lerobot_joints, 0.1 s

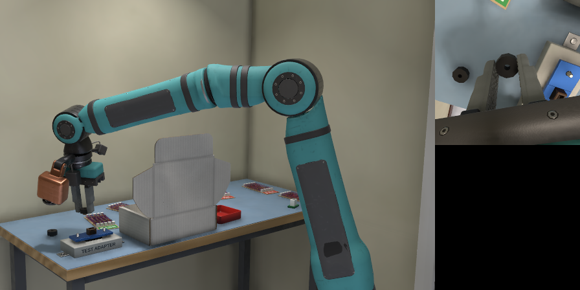R joints 3 11 96 -10 74 -87, 753 -73 81, -2 -16 -99, -100 6 1, 23. Camera 77 1273 498, 23 -96 -17, -97 -24 2
{"j1.pos": 3.0, "j2.pos": 10.8, "j3.pos": 95.6, "j4.pos": -9.9, "j5.pos": 74.3, "j6.pos": -86.7, "grip.pos": 21}

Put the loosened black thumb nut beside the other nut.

{"j1.pos": 5.2, "j2.pos": 17.3, "j3.pos": 89.6, "j4.pos": -9.3, "j5.pos": 77.4, "j6.pos": -64.2, "grip.pos": 0}
